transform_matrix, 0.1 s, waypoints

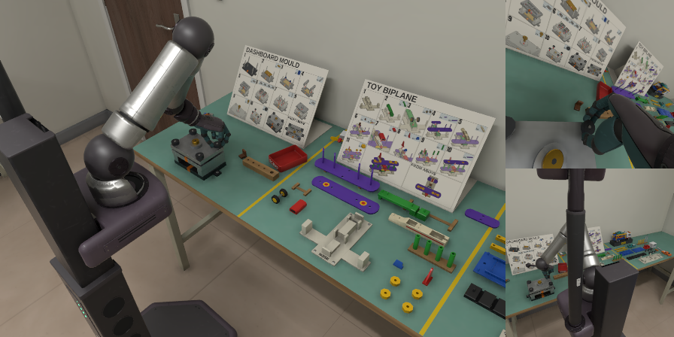R 492 144 103, 4 -2 -100, 88 -48 4, 20, tips 12 30 124, 24 62 125, 6 67 126, -10 42 57, -22 42 51. Base. Camera -232 -829 941, 52 58 -63, 69 -72 -8
matrix: 0.476 0.879 0.041 0.492 0.879 -0.476 -0.018 0.144 0.003 0.044 -0.999 0.103; gripper: 0.020; thumb: 0.012 0.030 0.124; index: 0.024 0.062 0.125; middle: 0.006 0.067 0.126; ring: -0.010 0.042 0.057; little: -0.022 0.042 0.051
base: 0.000 0.000 0.000

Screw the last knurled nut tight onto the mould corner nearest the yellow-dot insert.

matrix: 0.488 0.872 0.038 0.490 0.873 -0.487 -0.021 0.142 0.000 0.043 -0.999 0.103; gripper: 0.005; thumb: 0.020 0.057 0.114; index: 0.021 0.050 0.121; middle: 0.005 0.051 0.119; ring: -0.010 0.042 0.056; little: -0.021 0.041 0.051
